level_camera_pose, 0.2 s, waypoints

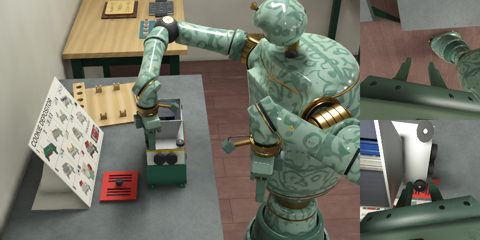R -121 959 1297, 0 100 0, 34 0 -94, 36. L 175 798 882, 1 100 0, 25 0 97, 42. Base. Camera 1125, -1 56 83, 100 2 0
R470740574500600500534500406036 L544699470501600500525500597042 B500500500

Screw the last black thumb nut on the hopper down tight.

R470740574500600500484500401021 L544699470500600500526500597042 B500500499
